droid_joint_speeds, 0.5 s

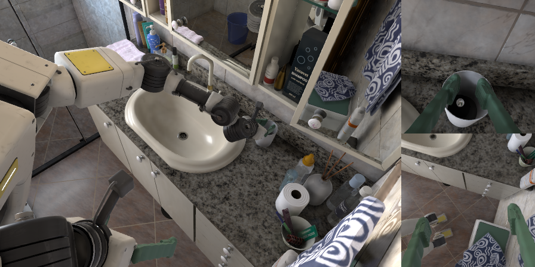R joints 151 25 -79 120 -71 25 -56, 427 -10 1272, 14 41 -90, 97 -25 4, 124. L joints 89 47 -77 72 -33 -63 -53, 775 589 917, 57 61 -55, 73 -68 0, 26. Torso joints 462. Camera 553 -154 1770, -5 62 -79, 99 10 2

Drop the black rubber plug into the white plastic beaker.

[0.00, 0.00, 0.00, 0.00, 0.00, 0.00, 0.00, 0.00, -0.06, 0.05, 0.20, 0.22, -0.26, -0.17, 0.12, 0.79, 0.000]
